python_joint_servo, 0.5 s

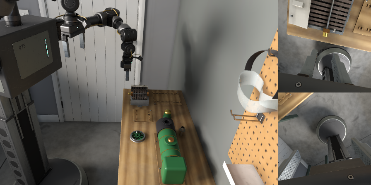R joints 144 -4 -91 107 -63 48 -147, 312 59 494, 0 0 -100, 0 -100 0, 110. L joints 101 69 -113 115 -76 -2 -24, 414 458 179, 1 -1 -100, 36 -93 1, 32. Torso joints 838. Base. Camera 877 -736 875, -25 81 -53, 94 33 6
right.servo_j([2.505, -0.076, -1.583, 1.864, -1.106, 0.845, -2.565])
right.gripper.move(0.110)
left.servo_j([1.761, 1.200, -1.964, 2.012, -1.335, -0.031, -0.412])
left.gripper.move(0.032)
torso.move(0.838)
base.move(0.000, 0.000, 0.000)

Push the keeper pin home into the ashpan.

right.servo_j([2.506, -0.075, -1.583, 1.864, -1.107, 0.847, -2.566])
left.servo_j([1.773, 1.198, -1.967, 2.014, -1.344, -0.021, -0.408])
